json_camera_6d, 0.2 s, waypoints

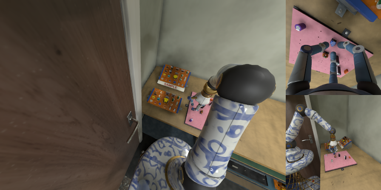R 381 83 721, 0 59 81, 43 -73 54, 26, tips 0 -22 146, 18 11 146, -18 10 146. Base. Camera 678, 0 -59 -81
{"arm": {"position": [0.381, 0.083, 0.721], "rotation": [-0.902, -0.350, 0.253, 0.432, -0.725, 0.536], "gripper": 0.026, "thumb": [0.000, -0.022, 0.146], "index": [0.018, 0.011, 0.146], "middle": [-0.018, 0.010, 0.146]}, "base": [0.000, 0.000, 0.000]}

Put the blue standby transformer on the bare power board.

{"arm": {"position": [0.380, 0.088, 0.728], "rotation": [-0.902, -0.350, 0.253, 0.432, -0.725, 0.536], "gripper": 0.027, "thumb": [0.000, -0.021, 0.146], "index": [0.018, 0.011, 0.146], "middle": [-0.018, 0.010, 0.146]}, "base": [0.000, 0.000, 0.000]}
